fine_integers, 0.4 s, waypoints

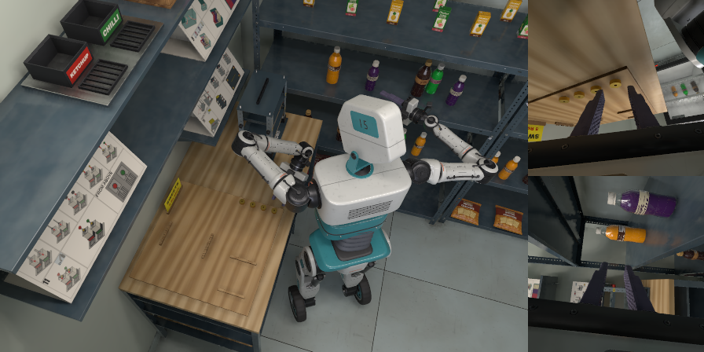R 523 -328 266, 86 50 -8, -8 -2 -100, 32. L 220 255 63, -44 55 -71, -78 -62 0, 44. Base. Camera -700 553 1727, 53 -13 -83, -25 -97 -1
52279,-32762,26622,-14745,8693,-7664,3168,21972,25487,6318,-23696,11461,9762,4441,0,0,0

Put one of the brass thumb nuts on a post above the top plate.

52275,-32711,26640,-14751,8691,-7667,3169,19788,28329,2755,-23713,11469,9760,4441,-1,0,2
